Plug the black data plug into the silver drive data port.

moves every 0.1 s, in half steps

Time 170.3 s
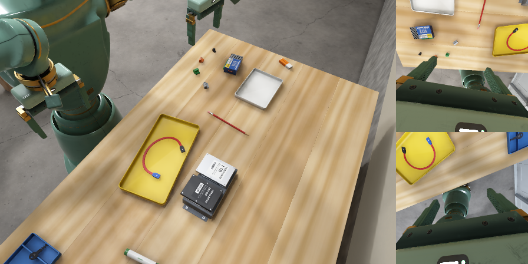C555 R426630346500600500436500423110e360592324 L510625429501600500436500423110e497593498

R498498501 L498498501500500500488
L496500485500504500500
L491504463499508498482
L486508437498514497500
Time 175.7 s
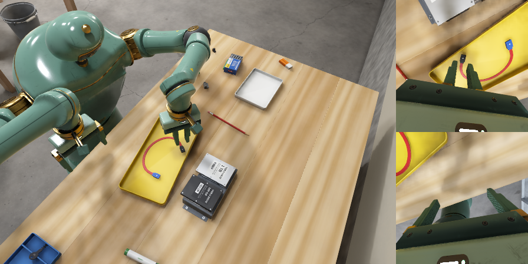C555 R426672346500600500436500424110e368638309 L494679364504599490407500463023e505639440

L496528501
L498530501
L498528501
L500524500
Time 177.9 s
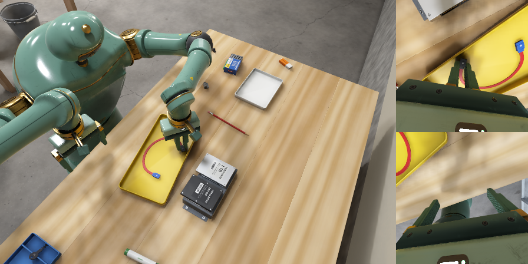C555 R426673346500600500436500424110e368638309 L494686364504599490407500462013e507643440

L503462495500474500500
L510456487500456500500
L521460475500444500500
L531472465499440498500
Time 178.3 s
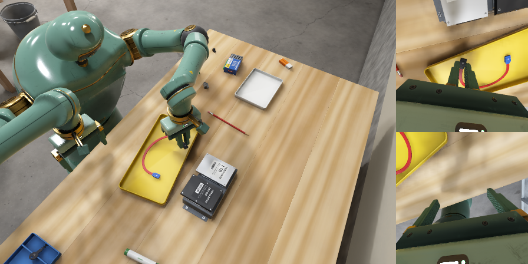C555 R426672346500600500436500424110e368638309 L496678361506600492421500439013e502636437

L534490465499444498500
L529506472499456498500
L521510481499468498500
L513508490499480498500
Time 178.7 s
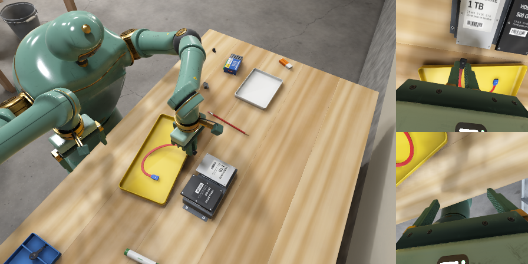C555 R426673346500600500436500424110e368638309 L502678355508599494445500416013e497635430

L508504497499490498500
hold
hold
hold
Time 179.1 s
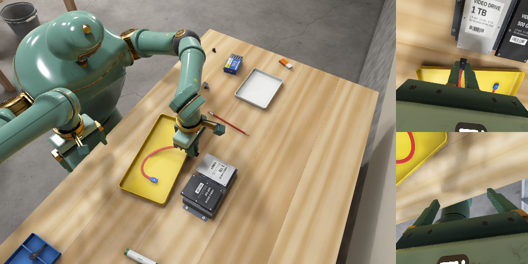C555 R426673346500600500436500423110e368638309 L503679354509599494449500414013e497635430

hold
hold
L498498501
L497496502
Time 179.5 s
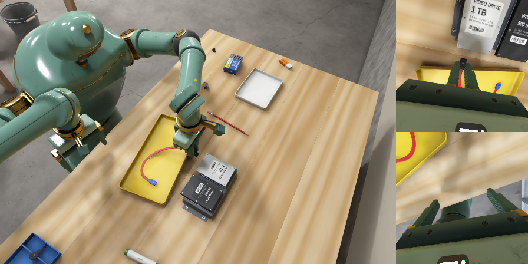C555 R426673346500600500436500424110e368638309 L503679354509599494449500414013e497635430

hold
L498498501
hold
hold
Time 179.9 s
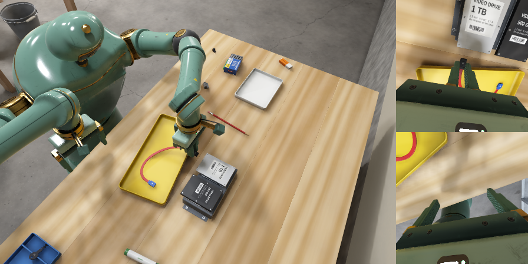C555 R426673346500600500436500424110e368638309 L503679354509599494449499414013e497635430

hold
hold
hold
hold
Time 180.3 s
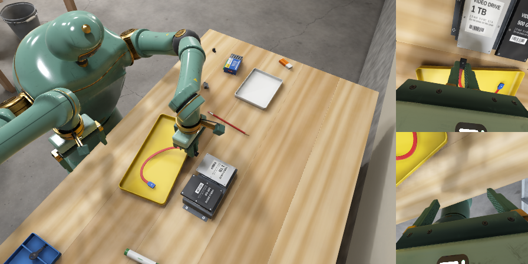C555 R426673346500600500436500424110e368638309 L503679354509599494449500414013e497635430

hold
hold
hold
hold
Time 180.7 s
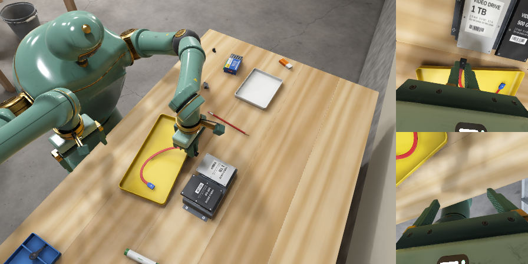C555 R426673346500600500436500424110e368638309 L503679354509599494449500414013e497635430

hold
hold
hold
hold
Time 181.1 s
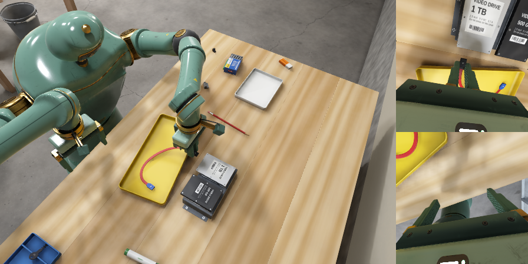C555 R426673346500600500436500424110e368638309 L503679354509599494449500414013e497635430

hold
hold
L494498487503498500500
L492500473
L490500465
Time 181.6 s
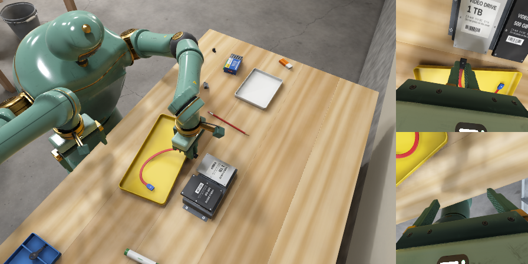C555 R426673346500600500436500423110e368638309 L502679352509600496450501413013e494636426

L494500467e477524465
R500498503 L497500474e482522471
L502502483e488518482
L505496491
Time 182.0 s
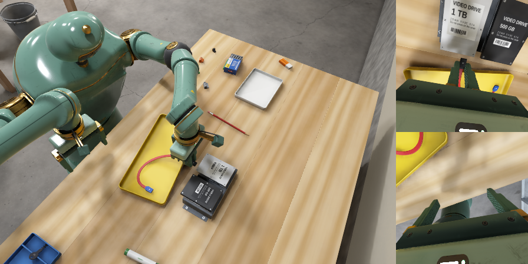C555 R427673346500600500436500424110e368638309 L501679346509600496450501413013e490640419

L506496495
L509500495499500498500
L511500494e498512494
L509498495e496514488
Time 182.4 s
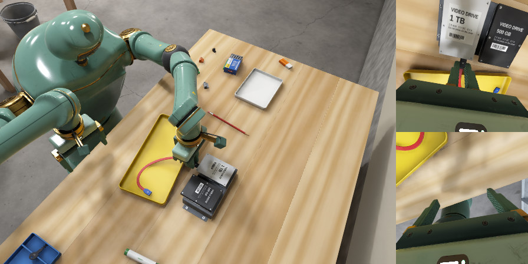C555 R426673346500600500436500424110e368638309 L503679345509599495450500413013e488641418

R498498501 L511498494
hold
L508498497
hold
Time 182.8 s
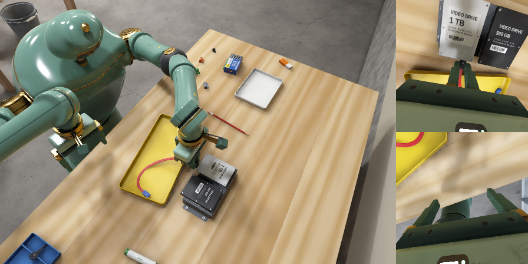C555 R426672346500600500436500423110e368638309 L504679344508600496450501413013e487643416

hold
hold
hold
L511498494
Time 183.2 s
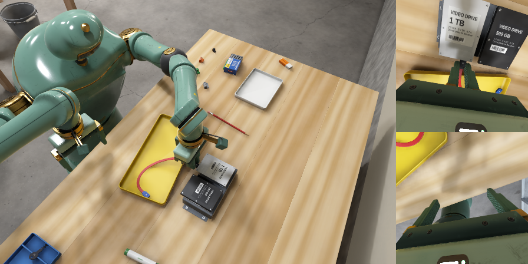C555 R426672346500600500436500424110e368638309 L504679344508600496450501414013e487643416

L515498493
L515498493
L512498493
hold
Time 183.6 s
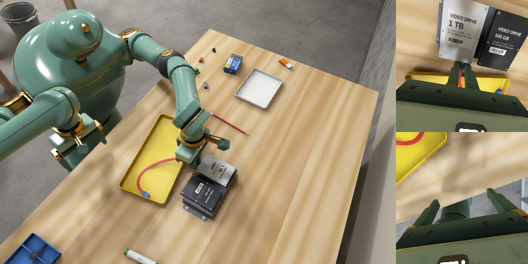C555 R426672347500600500436500424110e368638309 L505679344508600496450501414013e485643414

hold
L506498498
L500498500e517502512
L497498502
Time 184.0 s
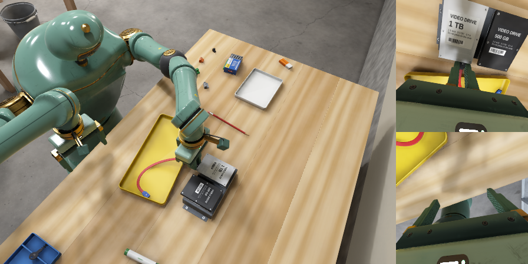C555 R426673346500600500436500424110e368638309 L505679344509599496450501413013e487644415

L494498502
hold
hold
hold
L500498500
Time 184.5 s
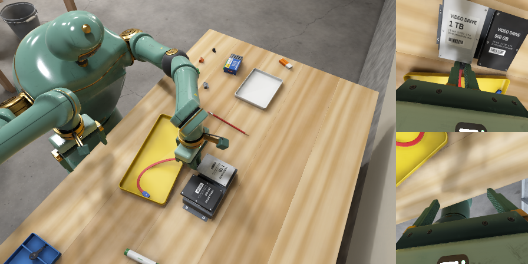C555 R426673346500600500436500423110e368638309 L505679344510599495450500413013e488644416

L504498499
hold
L502498499500500500527
L500498500
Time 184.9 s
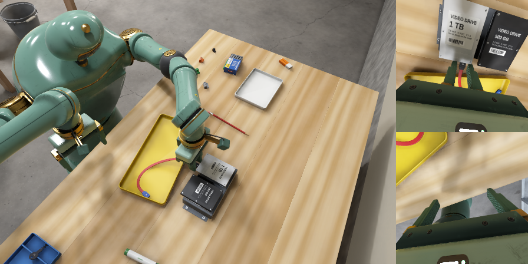C555 R426672346500600500436500423110e368638309 L505679344508600496450501413037e487644415

L497496500499500498537
L496486501
L494470505
L486450508
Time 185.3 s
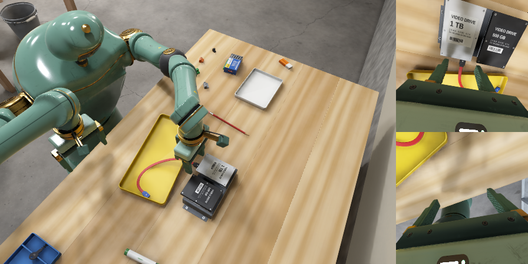C555 R426672346500600500436500424110e368638309 L504675344509599495450500413060e486642415

L479434512
L467424519
L459424525
L460438524
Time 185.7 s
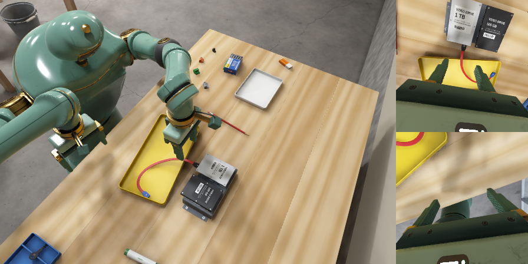C555 R426672346500600500436500423110e368638309 L497660348510599495450500413060e483635417

L467458519
L480480511
L492492506
hold
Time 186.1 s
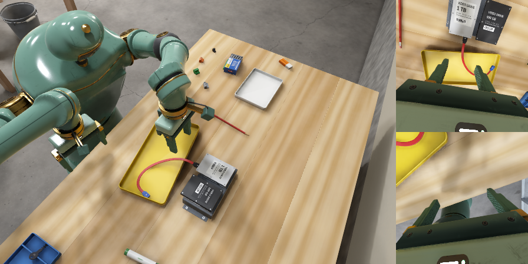C555 R426673346500600500436500424110e368638309 L494657350509599495450500413060e482631419

hold
hold
hold
hold
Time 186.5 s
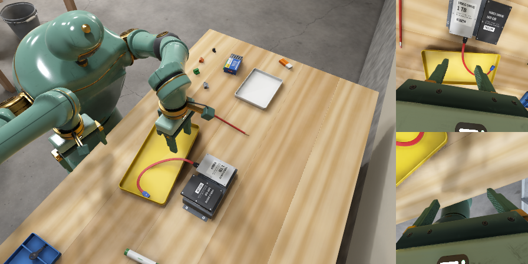C555 R426672346500600500436500424110e368638309 L494657350509599495450501413060e482631419

hold
hold
hold
hold
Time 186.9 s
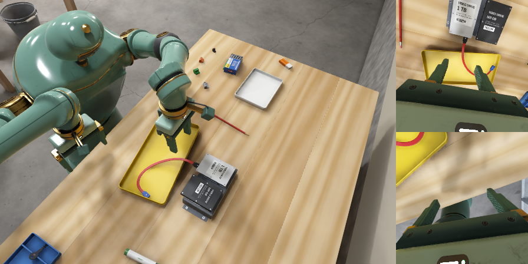C555 R426672346500600500436500424110e368638309 L494657350509599495450501413060e482631419

done
